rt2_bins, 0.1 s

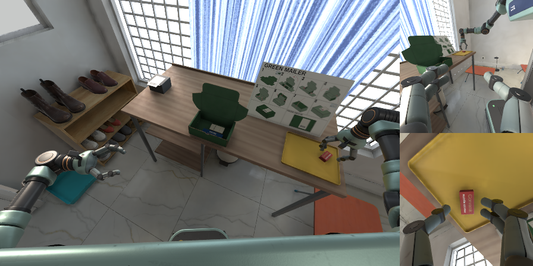R 457 -631 834, 1 0 -100, 85 52 1, 56, tips 0 -38 145, 12 34 146, -12 34 146. L 396 296 931, 2 -100 -4, -99 -1 -14, 66, tips 0 42 146, 12 -41 146, -12 -41 147. Base. Head -2 52. Camera 128 -3 1435, 61 -2 -79, -3 -100 0

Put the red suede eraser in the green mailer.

0 128 128 125 128 128 128 157 128 129 128 128 128 128 128 128 128 128 128 128 128 128 128 121 128 128 128 128 128 128 128 128 128 128 128 128 128 128
